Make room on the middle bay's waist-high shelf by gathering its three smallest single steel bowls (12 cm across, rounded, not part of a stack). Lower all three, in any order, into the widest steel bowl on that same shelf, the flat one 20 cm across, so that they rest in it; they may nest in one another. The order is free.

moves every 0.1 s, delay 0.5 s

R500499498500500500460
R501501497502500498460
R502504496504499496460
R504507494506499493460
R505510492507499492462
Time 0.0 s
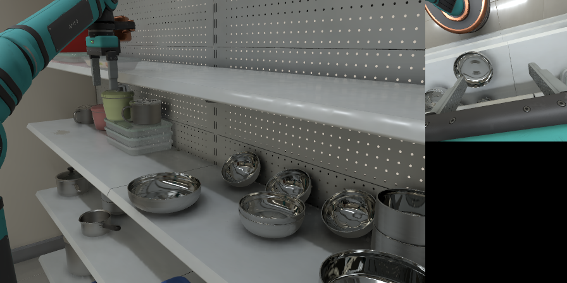C515 R429526504500600500441500581110

R506513492507499491500
R506514492508499491500
R507515493508498491500
R507516493508498491500
R508517493508498491500
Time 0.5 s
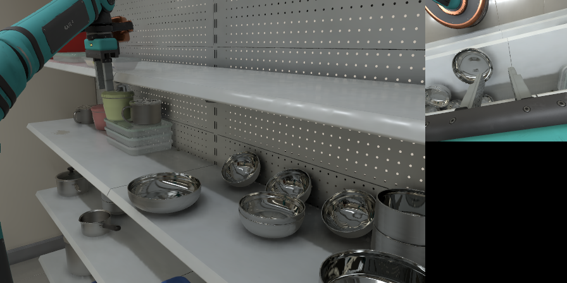C515 R431528503507600506440499580025

R508518493508499491500
R509519493508499491500
R509520494508499491500
R510521494508498491500
R511521494508498491500
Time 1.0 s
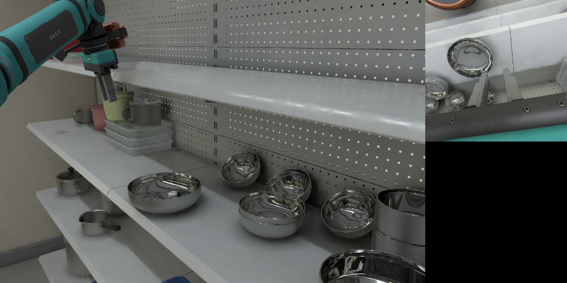C515 R434536500521596518438498578026

R513522494508498491500
R514523494508498491500
R515524495508498491500
R516525495508498491500
R518526496508498491500
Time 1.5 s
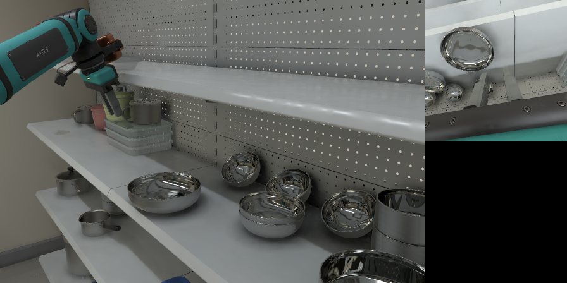C515 R439545498531590529436498577026

R519526497508498491500
R521526497508498492500
R522525498508498492500
R527526499508498492500
R534528500508498492500
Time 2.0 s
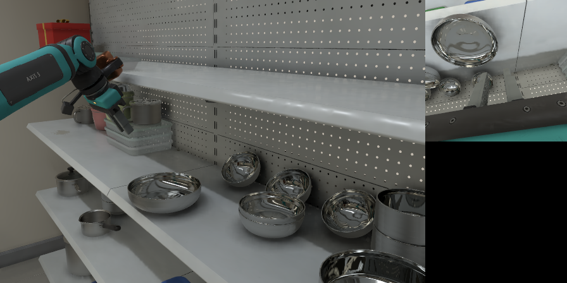C515 R447557496543580541433498574026

R542529501509497493500
R550528503509497494500
R556525505508497495500
R559520507507498496500
R561516509506498498500
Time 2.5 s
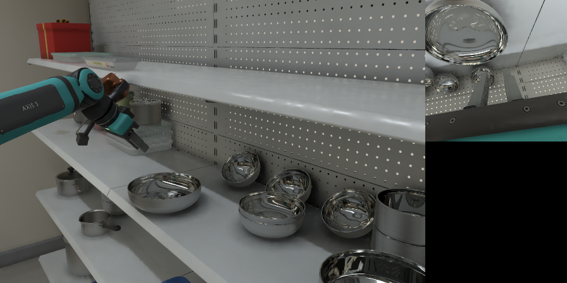C515 R459569496550569552430497572026

R562512510505498500500
R564510512505498501500
R564508513504498502500
R563507513504498502500
R561506514503498502500
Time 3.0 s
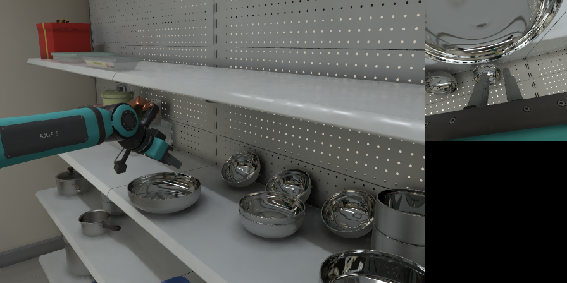C515 R483579499551560562427492568026

R553507513503498502500
R542506512
R527504508502499501500
hold
hold
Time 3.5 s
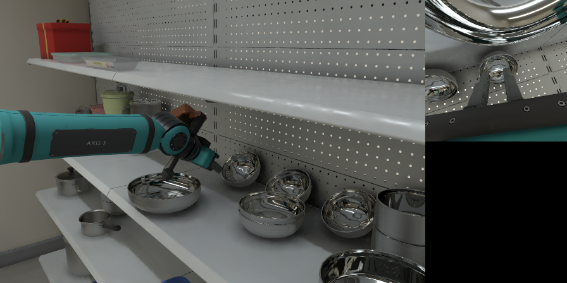C515 R511583505546559567425486564026

hold
hold
hold
hold
hold
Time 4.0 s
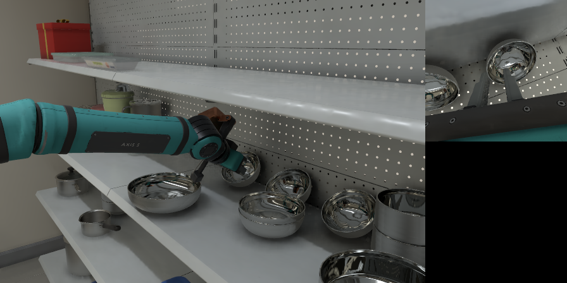C515 R520585508544558568424484563026

R498498499
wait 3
R501499500
R508501502
R516504505501500500500
R524508508502500500500
R527509511502500500500
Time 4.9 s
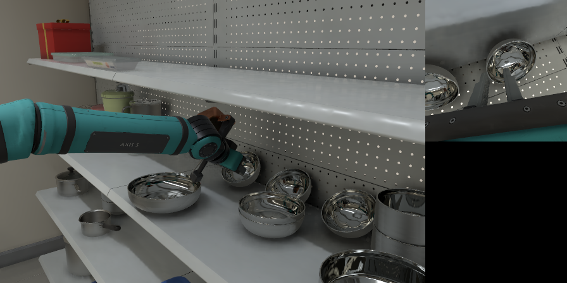C515 R520585508544558568424484563026

R523508512502500500500
R518507512
R512506510501500500500
R508505509501500500500
R505504507
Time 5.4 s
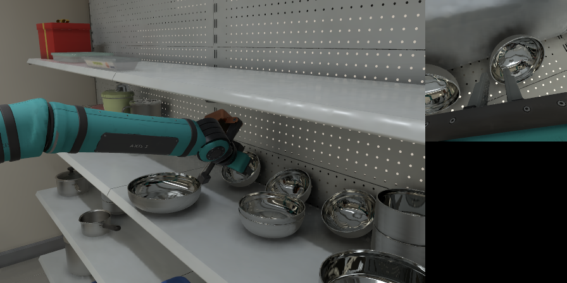C515 R527587511544557569424482563026

R503503506
hold
hold
hold
R499499499500499500474
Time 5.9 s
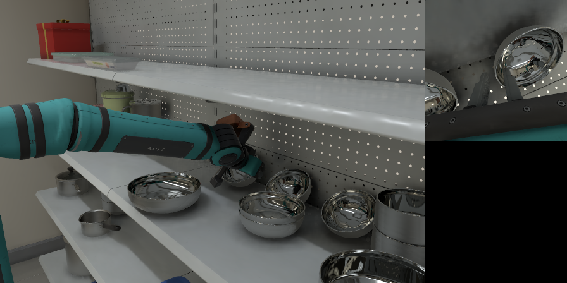C515 R533591515544556570424481562026

hold
hold
hold
R497497498501501501500
R493494495501501502500
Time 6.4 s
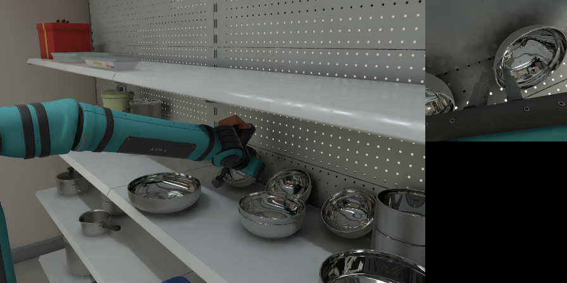C515 R534591516544556570424481562004

R485490490502502504500
R475485484503502506500
R466481478504502508500
R457477473505503511500
R452477470505503512500
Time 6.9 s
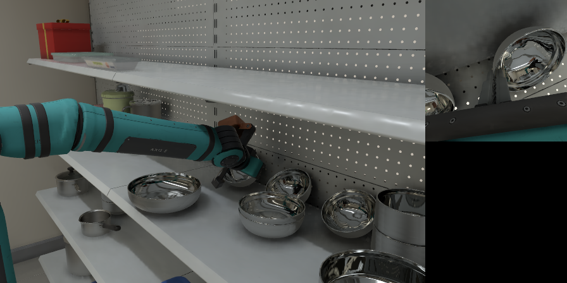C515 R533591516543556571424480562003

R449477469505503513500
R448482468503503512500
R448487467501503512500
R449495467497503511500
R452502469493503510500
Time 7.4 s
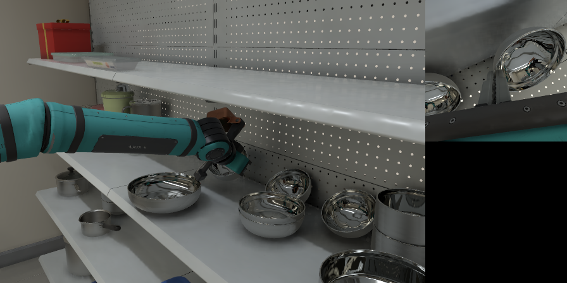C515 R518583506538557573430467563003

R460507473491503509500
R470508479490502507500
R480507486492501505500
R489504492
hold
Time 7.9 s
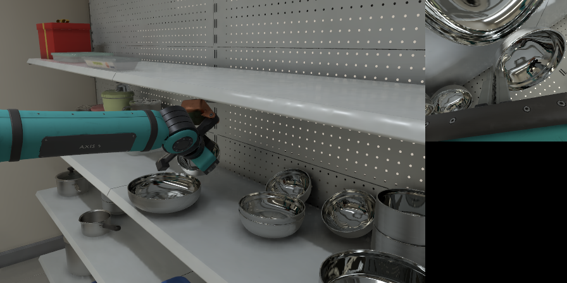C515 R496579492532563571440456567003

hold
hold
R494502496497502502500
R487505491494503503500
R480509487490504504500
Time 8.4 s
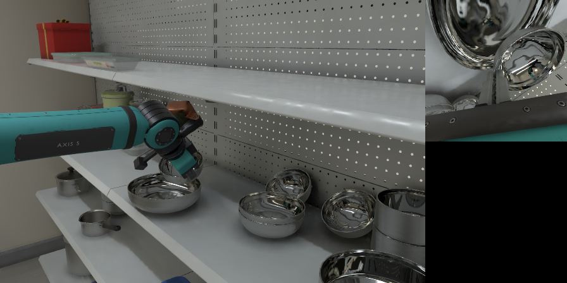C515 R487582486528572563444459572003

R477512484487505505500
R478513484485505506500
R480512485485505507500
R484510488487504507500
R488508491489503506500
R491506493491502504500
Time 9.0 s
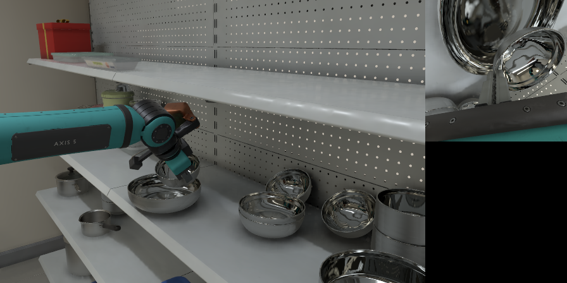C515 R483584483528578556448463577003

R494505495493501503500
R495505496495501502500
R497506497497501502512
hold
hold
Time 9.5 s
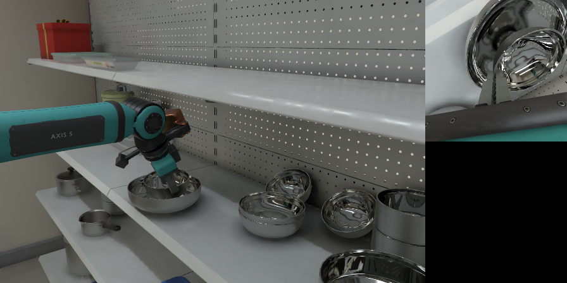C515 R475590478523591536457477587003

hold
R499499500
hold
hold
R502496500501499497500
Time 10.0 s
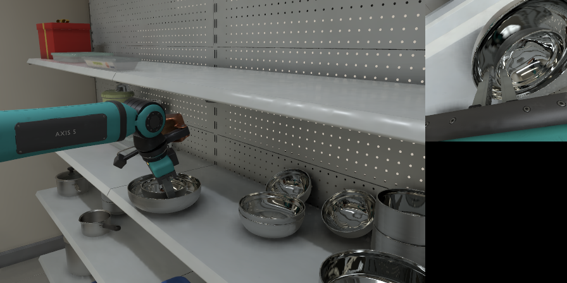C515 R474592477521593531458480589015

R507491502502499493500
R512486504503498489500
R517482506504498486511
R522480508504497484500
R528481509504497482500
R535485510504497481500
R542490511503497480500
R549495512502497480500
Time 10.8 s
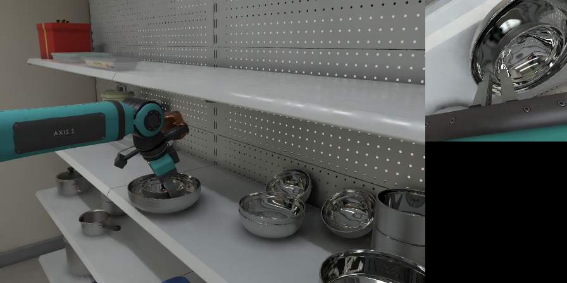C515 R477589478528590534455481587017

R555498514500497480500
R558500514498497482500
R559502515497497484500
R558503515496497485500
R555504514496498487500
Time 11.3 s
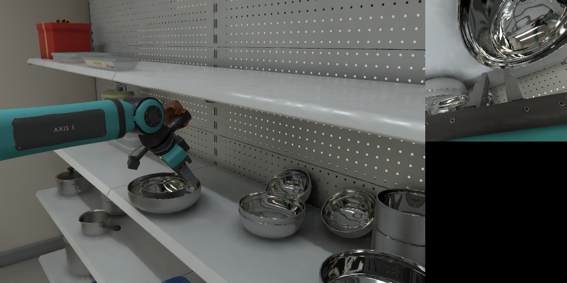C515 R494582483551576540446492584026

R545504512496499489500
R534503509497499492500
R520501505
hold
hold
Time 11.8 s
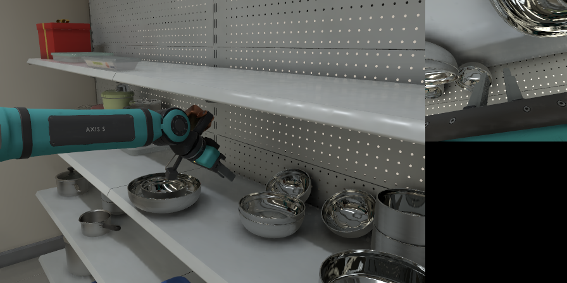C515 R520584490566564540442509581026

hold
R510503504499500497500
R521507508499501495500
R529511512498501494500
R529512512499501494500
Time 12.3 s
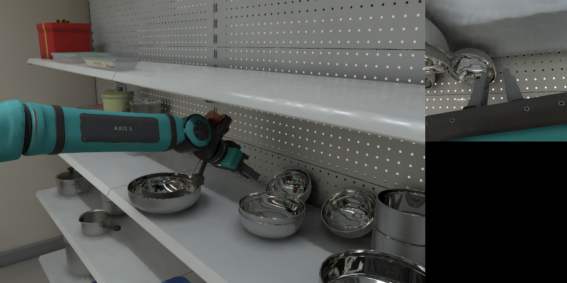C515 R529585492570560539442515580026

R523511510499500494500
R517509508
R511507505500500497500
R508505503
hold
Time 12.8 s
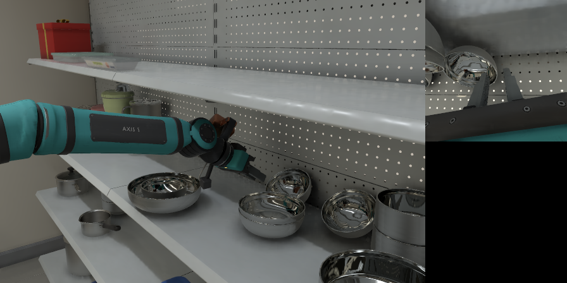C515 R536587495573557537444519581026

hold
hold
R499498500500500500474
hold
hold
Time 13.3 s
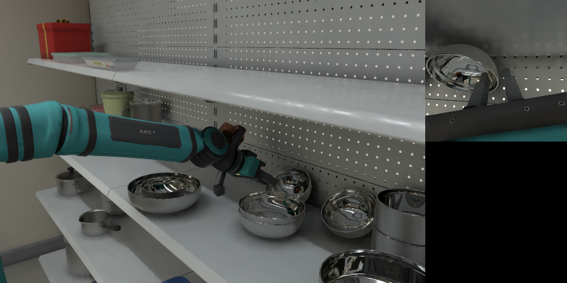C515 R543592499576554537445522580026

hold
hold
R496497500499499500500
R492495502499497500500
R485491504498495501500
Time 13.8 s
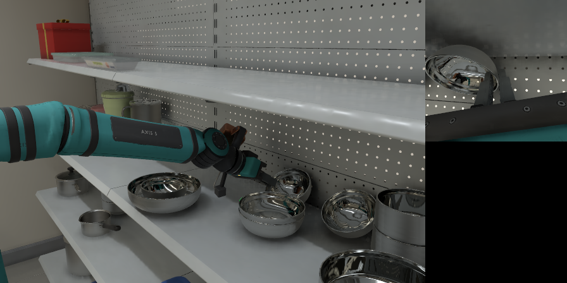C515 R543592499576554537445522581004

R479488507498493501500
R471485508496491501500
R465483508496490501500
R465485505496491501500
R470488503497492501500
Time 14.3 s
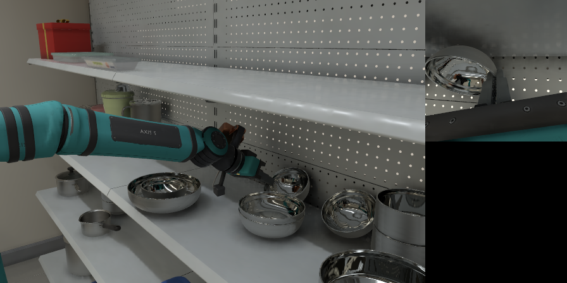C515 R541591500575554538443523579004

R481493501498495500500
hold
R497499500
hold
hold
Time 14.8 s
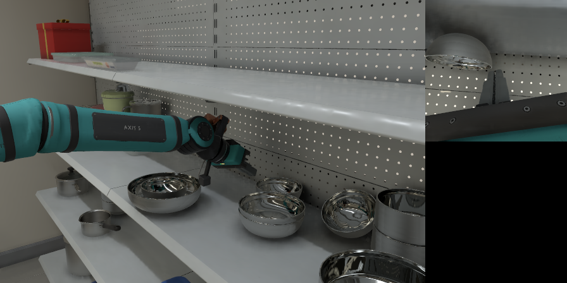C515 R527584502568558545432527568000

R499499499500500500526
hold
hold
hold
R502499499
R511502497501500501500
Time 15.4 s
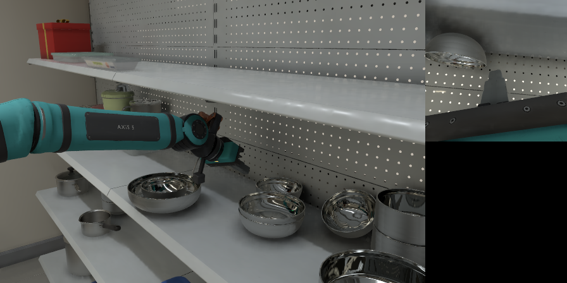C515 R525584503568558545431527568000

R520507496501500502500
R524513495501499504500
R522517497501499504500
R516516498501500503500
R510514500501500502500
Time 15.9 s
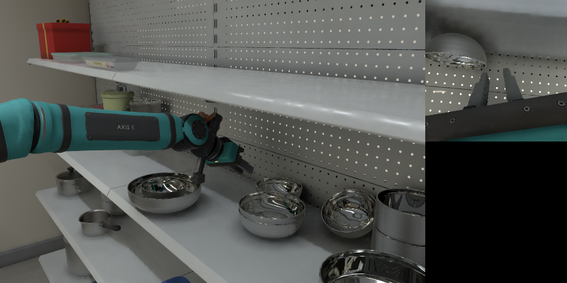C515 R526584503568558545431527567026

R507510501501500502500
R504506502
R502503502
hold
hold
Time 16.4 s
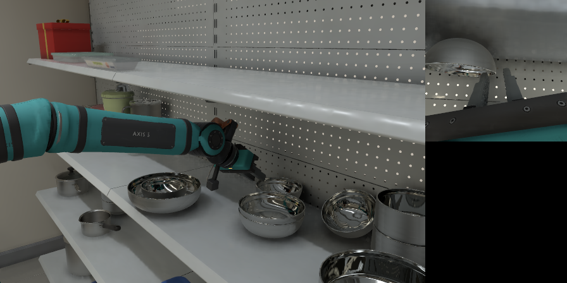C515 R535591502564561547430522567026

R499499499500500500474
hold
hold
hold
R499498500
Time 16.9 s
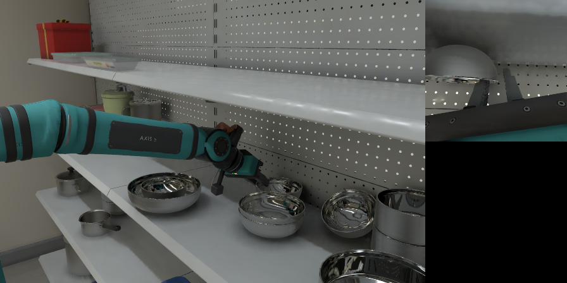C515 R537593502563561547429521567026

R495496500500499500500
R490493501500498499500
R483489502499497499500
R476486503499496499500
R469483502499496499500
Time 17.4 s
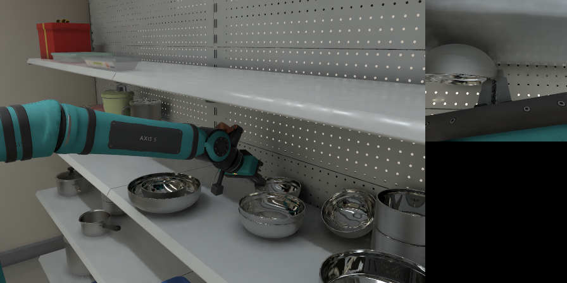C515 R536593502563561547429521567004

R465482501499495499500
R468484500499496499500
R475488500499497499500
R485493500
hold
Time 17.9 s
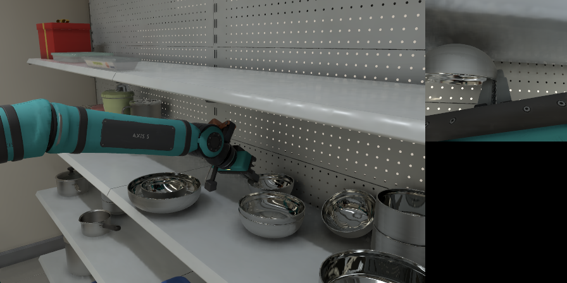C515 R529589503562561549427522564004

hold
hold
R489495498500499500500
R478492498500498499500
R463486496500497498500
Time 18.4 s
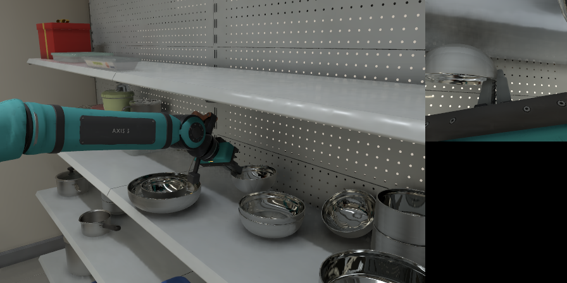C515 R519585504560561551424524561004

R453483496500496498500
R446482496499495499500
R443482496499495499500
R441484495499495500500
R441486495500495500500
R441490495500495501500
